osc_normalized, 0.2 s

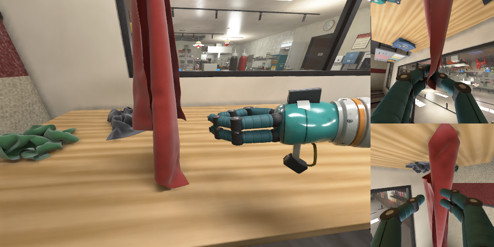R 415 -115 978, 64 74 -21, -75 66 0, 29, tips 0 -24 145, 12 23 147, -12 23 147. L 490 8 1319, 56 -66 -50, 77 64 0, 0, tips 0 6 146, 12 -5 148, -12 -3 147. Base. Head -8 25. Camera 199 -13 1076, 90 -13 -42, -14 -99 0

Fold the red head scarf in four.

[0.017, 0.034, -0.001, 0.000, 0.000, -0.014, 0.59, 0.000, 0.014, 0.000, 0.000, -0.011, -0.002, 0.000, -0.014, -0.001, 0.000, 0.000, 0.000, 0.000, 0.000, 0.000, 1.00, 0.000, 0.000, 0.000, 0.000, 0.000, 0.000, 0.000, 0.000, 0.000, 0.000, 0.000, 0.000, 0.000, 0.000]
